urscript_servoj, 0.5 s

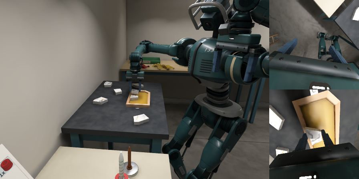R joints 94 64 -100 121 -91 84 -5, 382 -259 61, -1 0 -100, -88 47 1, 48. L joints 151 75 -111 119 -57 115 -131, 292 334 308, 0 0 -100, 0 -100 0, 110. Torso joints 400. Base. Camera 784 723 444, -35 -87 -34, -93 37 1
servoj([1.6417, 1.1136, -1.7438, 2.1097, -1.5917, 1.4632, -0.0907]) # right
rq_move(143) # right
servoj([2.6354, 1.3100, -1.9323, 2.0787, -0.9871, 2.0127, -2.2873]) # left
rq_move(0) # left
set_torso([0.400])
set_base([0.000, 0.000, 0.0000])

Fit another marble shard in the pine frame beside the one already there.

servoj([1.6271, 1.1199, -1.7500, 2.1081, -1.6075, 1.4500, -0.0966]) # right
rq_move(149) # right
set_base([0.000, 0.000, -0.0004])
